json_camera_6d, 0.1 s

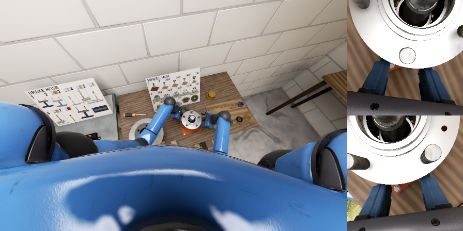R 211 60 888, -41 24 88, 27 -89 36, 45. L 57 21 903, 36 45 81, -26 89 -37, 45. Base. Camera 917, 0 -40 -92
{"right": {"position": [0.211, 0.060, 0.888], "rotation": [-0.871, -0.389, -0.299, 0.272, -0.890, 0.365], "gripper": 0.045}, "left": {"position": [0.057, 0.021, 0.903], "rotation": [0.893, 0.079, -0.444, -0.264, 0.889, -0.374], "gripper": 0.045}, "base": [0.000, 0.000, 0.000]}

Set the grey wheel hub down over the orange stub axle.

{"right": {"position": [0.205, 0.061, 0.893], "rotation": [-0.865, -0.391, -0.314, 0.274, -0.892, 0.359], "gripper": 0.044}, "left": {"position": [0.065, 0.024, 0.905], "rotation": [0.881, 0.082, -0.467, -0.274, 0.891, -0.362], "gripper": 0.044}, "base": [0.000, 0.000, 0.000]}
